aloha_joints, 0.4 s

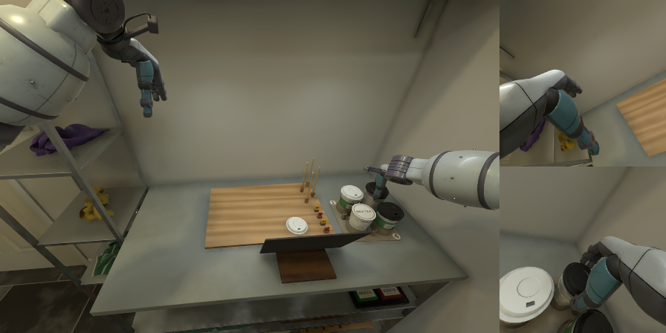R joints 102 69 -119 85 39 -48 89, 734 -667 146, 11 -10 -99, 74 -66 15, 85, tips 21 5 153, 34 111 155, 9 110 155. L joints 91 39 -46 100 56 -103 43, 743 196 562, 0 0 -100, -100 0 0, 119, tips 22 14 152, 30 -130 154, 6 -130 154. Torso joints 550. Base. Camera 140 -10 746, 81 -10 -58, -12 -99 0
[1.580, 0.679, -0.810, 1.747, 0.978, -1.804, 0.749, 1.00, 0.022, 0.014, 0.152, 0.030, -0.130, 0.154, 0.006, -0.130, 0.154, 1.783, 1.207, -2.070, 1.476, 0.686, -0.832, 1.554, 0.71, 0.021, 0.005, 0.153, 0.034, 0.111, 0.155, 0.009, 0.110, 0.155, 0.550, 0.000, 0.000, 0.000]

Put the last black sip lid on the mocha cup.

[1.580, 0.679, -0.809, 1.747, 0.978, -1.804, 0.749, 1.00, 0.022, 0.014, 0.152, 0.030, -0.130, 0.154, 0.006, -0.130, 0.154, 1.762, 1.186, -2.073, 1.456, 0.683, -0.842, 1.551, 0.59, 0.021, 0.009, 0.153, 0.034, 0.110, 0.155, 0.009, 0.107, 0.155, 0.550, 0.000, 0.000, 0.000]
